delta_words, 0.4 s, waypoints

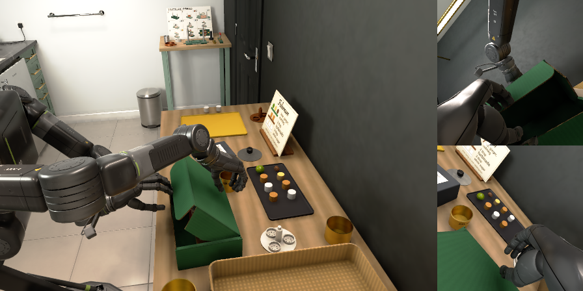R 7 589 754, 0 100 0, 88 0 47, 21, tips 15 29 125, 21 64 125, 4 65 125, -13 65 122, -27 67 110. L -169 594 709, 88 45 17, -44 90 -8, 44, tips 15 -17 124, 21 -76 125, 4 -77 125, -12 -77 122, -28 -79 110. Base. Camera 731, -1 51 86, 100 3 0

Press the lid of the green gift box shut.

R left 34 down 10 near 7 tipaway 1 tipright 2 open 1t500500500i500500500m500500500r500500500l500499500 L right 11 down 31 away 2 tipnear 1 tipleft 4 close 1t500499500i500500500m500501500r500500500l499500500 B500500500
